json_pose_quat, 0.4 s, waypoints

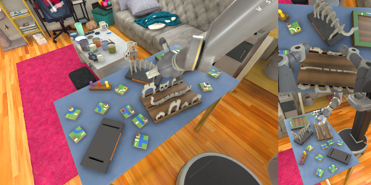R 631 151 222, 69 -8 -72, -2 -100 9, 66, tips 0 -46 176, 30 124 158, 0 43 178, -30 124 158. Camera 255 455 638, 56 -29 -77, -50 -86 -4
{"arm": {"position": [0.631, 0.151, 0.222], "rotation": [0.045, 0.928, 0.007, 0.370], "gripper": 0.066, "thumb": [0.000, -0.046, 0.176], "index": [0.030, 0.124, 0.158], "middle": [0.000, 0.043, 0.178], "ring": [-0.030, 0.124, 0.158]}}

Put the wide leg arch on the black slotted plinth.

{"arm": {"position": [0.648, 0.181, 0.202], "rotation": [0.040, 0.884, -0.049, 0.463], "gripper": 0.067, "index": [0.030, 0.126, 0.156], "middle": [0.000, 0.044, 0.178], "ring": [-0.030, 0.126, 0.156]}}
